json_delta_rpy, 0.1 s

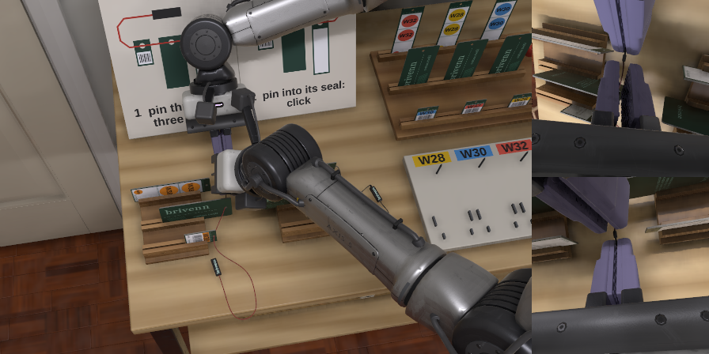R 329 -87 60, 0 69 -73, 100 0 0, 1. L 326 -38 74, 34 -36 -87, -93 2 -37, 7. Base. Camera 360 378 884, -9 -45 -89, -98 17 2

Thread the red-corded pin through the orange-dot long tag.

{"right": {"grip": 0.00}, "left": {"position": {"x": 0.7, "y": -1.0, "z": -2.1}, "rotation": {"roll": -1.1, "pitch": 0.0, "yaw": 0.0}, "grip": 0.09}}
